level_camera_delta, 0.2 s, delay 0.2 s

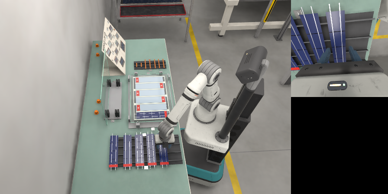R 112 1278 598, 1 100 0, 100 -1 6, 60. Base. Camera 1322, 0 79 61, 100 0 0

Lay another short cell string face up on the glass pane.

R497524501500500501500 B500500500
